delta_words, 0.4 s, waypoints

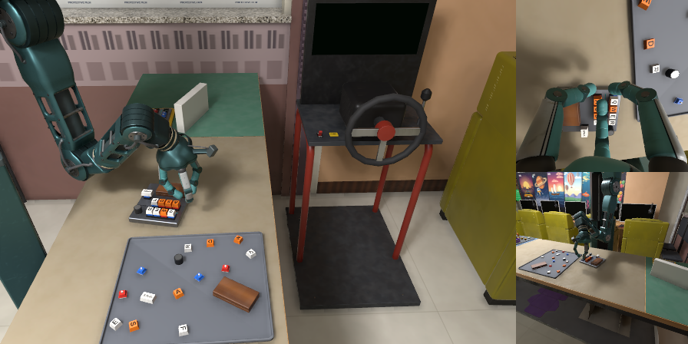R -177 618 763, 13 99 -5, -59 3 -80, 23, tips 0 -19 152, 17 10 152, -17 10 152. Base. Camera 1495, 0 58 81, 100 -1 0

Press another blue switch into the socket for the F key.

R right 41 down 6 near 149 tipaway 4 cw 24 tipleft 5 open 1t500499500i500500500m500500500 B500500500
